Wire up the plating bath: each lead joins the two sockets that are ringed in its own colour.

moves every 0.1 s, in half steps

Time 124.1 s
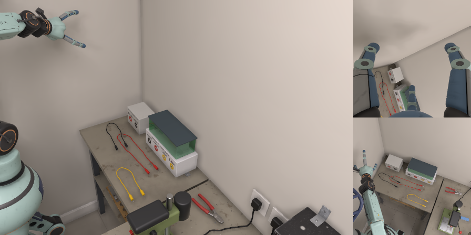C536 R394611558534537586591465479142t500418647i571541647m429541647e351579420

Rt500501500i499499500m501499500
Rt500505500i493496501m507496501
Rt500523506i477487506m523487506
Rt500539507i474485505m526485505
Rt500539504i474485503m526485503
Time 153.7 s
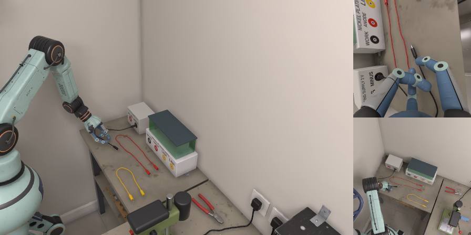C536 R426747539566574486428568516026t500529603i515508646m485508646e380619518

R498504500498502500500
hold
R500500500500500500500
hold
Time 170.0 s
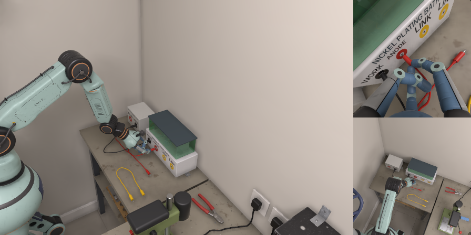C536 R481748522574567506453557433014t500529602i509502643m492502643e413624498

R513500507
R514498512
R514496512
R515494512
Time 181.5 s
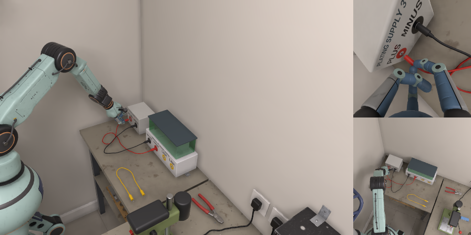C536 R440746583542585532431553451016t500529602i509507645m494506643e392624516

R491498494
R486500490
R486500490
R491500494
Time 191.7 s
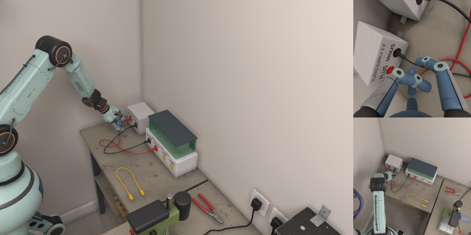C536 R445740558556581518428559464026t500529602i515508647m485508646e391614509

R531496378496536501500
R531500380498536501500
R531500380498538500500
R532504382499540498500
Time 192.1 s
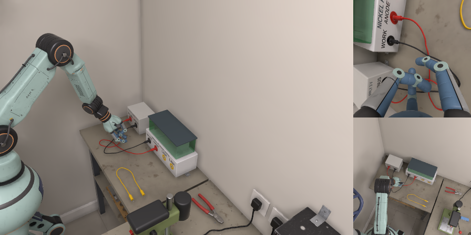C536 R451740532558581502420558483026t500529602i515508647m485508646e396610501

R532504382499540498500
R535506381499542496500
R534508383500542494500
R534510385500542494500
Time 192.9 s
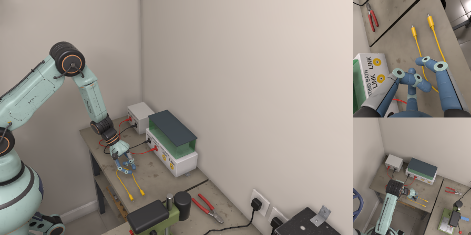C536 R466744481556576467431565533026t500529602i515508647m485508646e411613488

R525518428502532490500
R516518454500520494500
R510514478499512496500
R504508491
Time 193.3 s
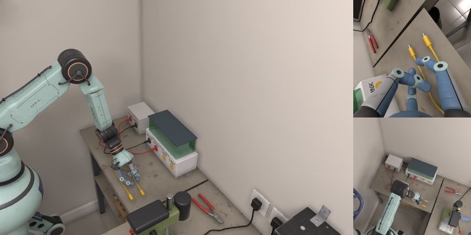C536 R470748470554573459442568545026t500529602i515508647m485508646e417618485

hold
hold
hold
R509504496
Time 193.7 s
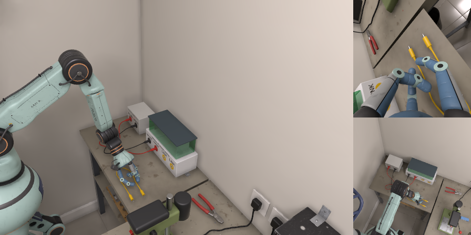C536 R471748469554573458442568545026t500529602i515508647m485508646e417618485

R517512490
R523522483500502500500
R525530484500504498500
R519530488
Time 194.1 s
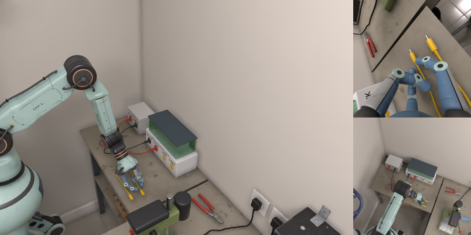C536 R476753466553573457443568546026t500529602i515508647m485508646e421623484

R510528492500502500500
R503520497
R500512500
R500506500i499502501m500502501
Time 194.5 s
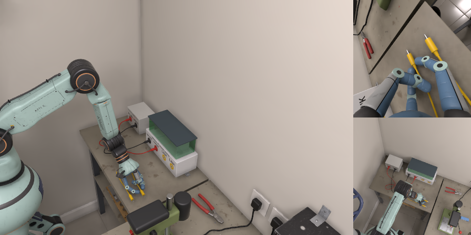C536 R476756466553573457444568546025t500529602i515506646m485506646e424627484

Ri499505501m500504501
Ri499508502m499507503
Ri499510502m499509503
Ri490502500m510500500
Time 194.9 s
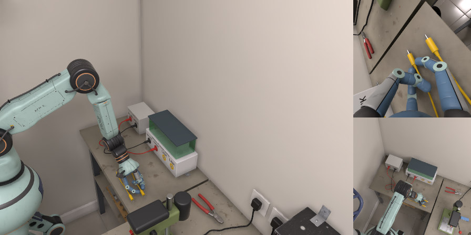C536 R477756466553573457444568546024t500529602i514507647m486507647e424627484

Ri477490486m522489486
Ri480490486m520490486
Ri486494490m515494489
R500500500i487499493m514500493
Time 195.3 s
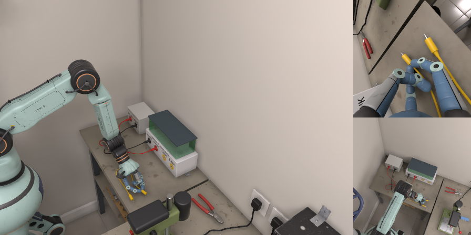C536 R477757465553573457443568546014t500529602i508500643m492499642e424627484

hold
hold
Ri487499493
hold
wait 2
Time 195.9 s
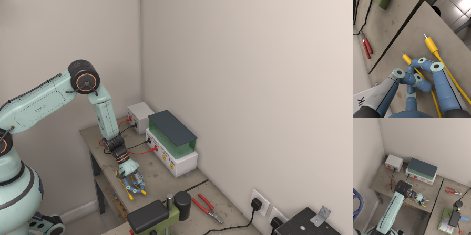C536 R477757465553573457443568546014t500529602i508501643m492501643e424627484

R500484502500500498500
R500468508502498499500
R504452524504488507500
R510444542508478517500
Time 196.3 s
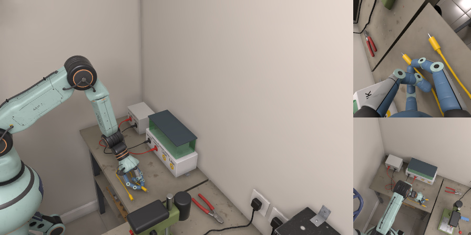C536 R477751468553575460441567545014t500529602i508501643m492501643e421621483

R515452553512468526500
R515470555515460531500
R517482556519450530500
R516492551520446526500
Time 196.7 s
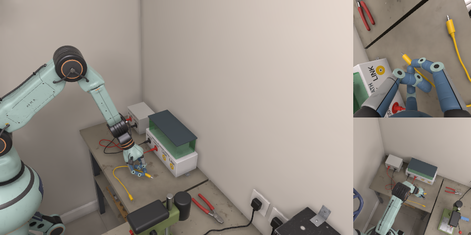C536 R479744479547586479421551533014t500529602i508501643m492501643e416611477

R517498548522446518500
R516502543524448512500
R507504529517458506500
R506504516512472501500
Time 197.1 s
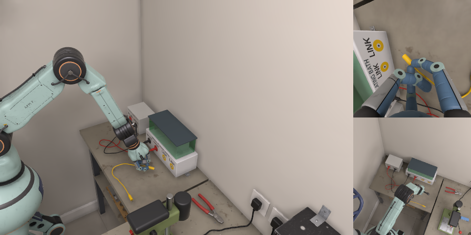C536 R482744490537592511407537504014t500529602i508501643m492501643e418611472

R507502512509480496500
R507504512510482494500
R506504510510482494500
R505506514510476492500
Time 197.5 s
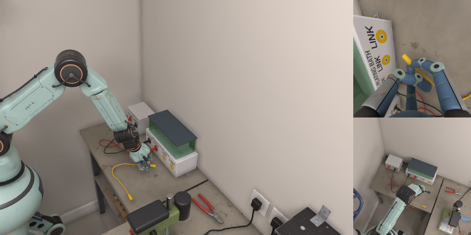C536 R484744493537590522408540493014t500529602i508501643m492501643e420612469

R507510520516466487500
R511512521517460482500
R512514519517460475500
R510512517513464472500
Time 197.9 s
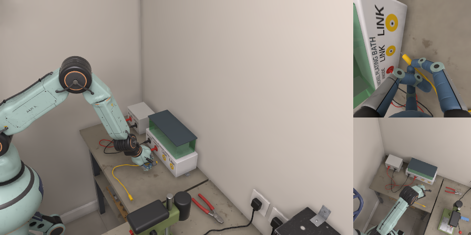C536 R486746498540581543419553475014t500529602i508501643m492501643e425617466

R509510513511472474500
R510508511507482479500
R511504507503490486500
R507502506
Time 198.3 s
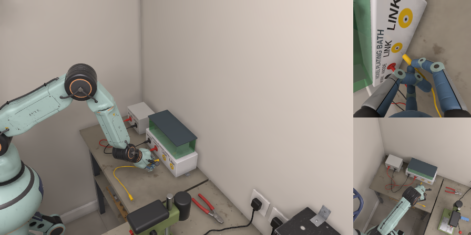C536 R488748501544572553433566466014t500529602i508501643m492501643e428622465

R503500503
hold
hold
R507498506499502504500
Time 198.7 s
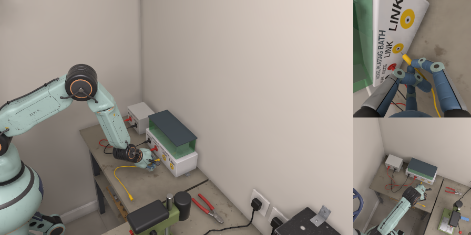C536 R489748501544572553433566466014t500529602i508501643m492501643e428622465

R514496512496504507500
R514498512
R511498507497502503500
R509500504
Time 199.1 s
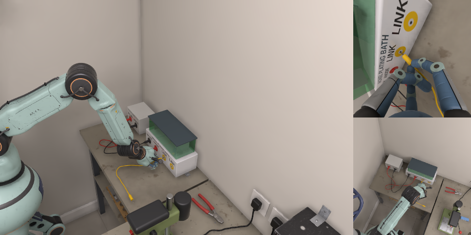C536 R491747503543575550430562466014t500529602i508501643m492501643e428622466

R509500504500500500500
R507500506
R505500505
R503500503
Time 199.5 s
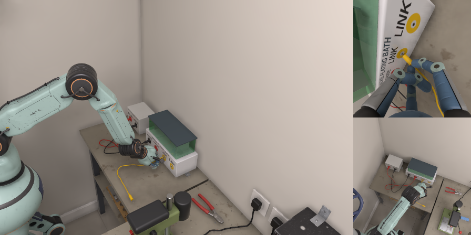C536 R492747504543575551430563466014t500529602i509502643m493502643e428623467

hold
hold
R507500504
R512498509
R516498510
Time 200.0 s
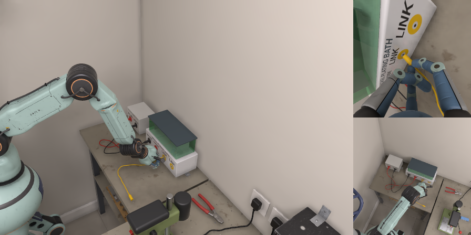C536 R493747505542575551430563466014t500529602i509503643m493502643e428623467

R518496511
R520496511
R520496511
R520494511
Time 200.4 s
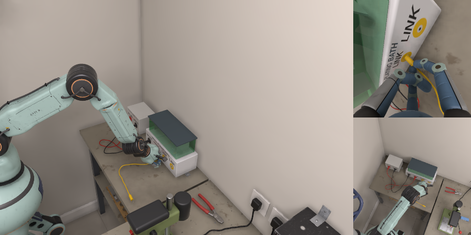C536 R496746506542575550429562466017t500529602i508507644m492507644e428623468

R523496514i487492492m514493492
Ri487491492m514492492
R516500510
R509504506
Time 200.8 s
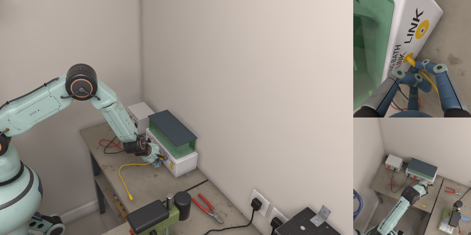C536 R496746506542576550429562466021t500529602i509511644m492511645e428623468

R500506502
R491510496
R485512492
R489508495
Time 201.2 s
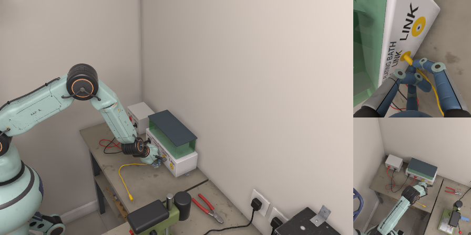C536 R494747505543575551430563466014t500529602i509503644m493503643e428623467

Ri487498493m513499493
Rm512501494
hold
Ri504503499m494504501
R497502497i511506499m489506500
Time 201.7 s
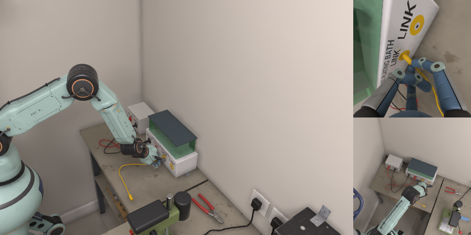C536 R494747505543575551430563466014t500529602i510502643m493502643e428623467

Ri511506499m489506499
Ri510506500m489507500
Ri501503503m497503503
Ri497501504m502501504
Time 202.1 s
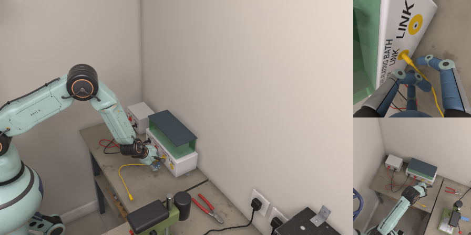C536 R494748505543575551430563466032t500529602i520509643m481509644e428623467

Ri495500504
hold
hold
Rm501500500
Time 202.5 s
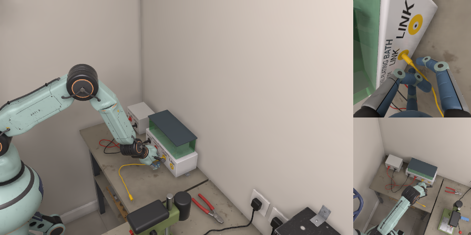C536 R494748505543575551430563466027t500529602i516509647m485509646e428623467

hold
Ri499500500
hold
R498498500
R490486491
R480474482499504504500
R465470466492518515500
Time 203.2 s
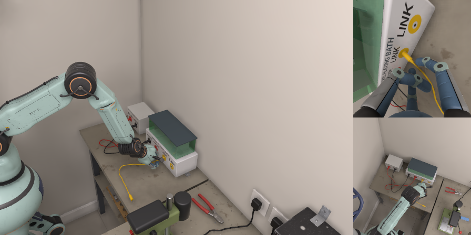C536 R492745503543575550429562467026t500529602i515509647m485509646e427620466

R452472453487534528500
R447478447481544532500
R446486445478550529500
R450494446476552523500
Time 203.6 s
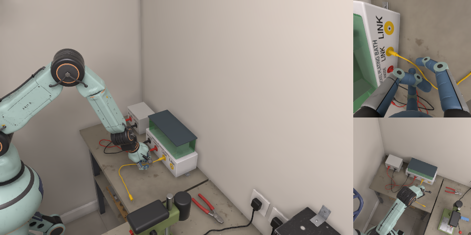C536 R482741493538587531412545482026t500529602i515509647m485509646e418608467

R451500448473552516500
R459502459477542509500
R472504474485526502500
R482504481488520497500
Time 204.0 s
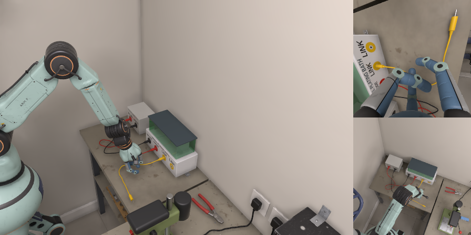C536 R473740482535594504406535507026t500529602i515509647m485509646e413605470

R484504483491518496500
R482504481491518496500
R472506472485526494500
R464508464482536489500
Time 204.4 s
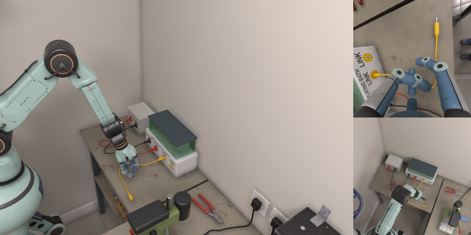C536 R468741477538592490410539519026t500529602i515509647m485509646e412604472

R463510460482538483500
R465514460481536477500
R466516462486530474500
R472516466491526471500
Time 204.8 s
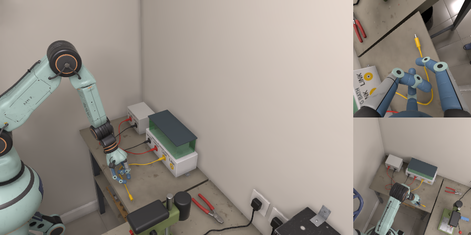C536 R462743469545584470422553533026t500529602i515509647m485509646e412608479

R480518472494522474500
R488518481498516477500
R495514486500510484500
R498510493500504492500
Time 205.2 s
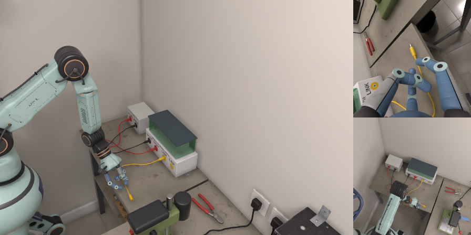C536 R458747463555574461440568542026t500529602i515509647m485509646e415615484

R499506498
hold
hold
R510506494
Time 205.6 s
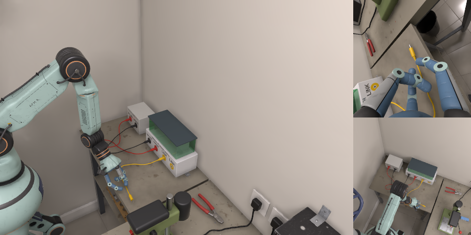C536 R458748462556573461440568542026t500529602i515509647m485509646e416616484

R518514486500502500500
R525524482500504500500
R527532482500504500500
R520532487
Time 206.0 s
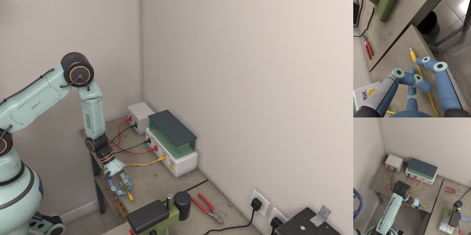C536 R463751460555573460441568543026t500529602i515509647m485509646e421620482

R510530492
R503522497500500500500
R502514499
Ri501503501m500503502
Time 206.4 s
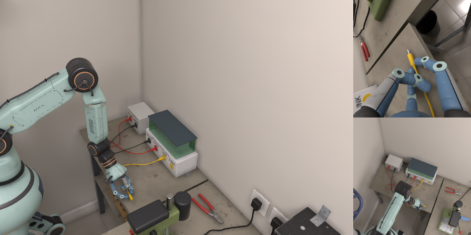C536 R465757458555573459441568543023t500529602i514505646m486506645e423625482

Ri502507502m499506503
Ri504510503m498510504
Ri504513503m497513504
Ri505516504m495516505
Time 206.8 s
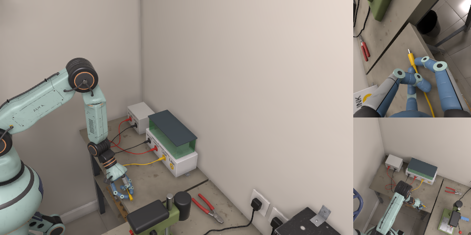C536 R465756458555573459442569543023t500529602i514507646m487506646e423625482

Ri505517504m493517504
Ri488494497m511494497
Ri479488486m521488486
Rm520489486
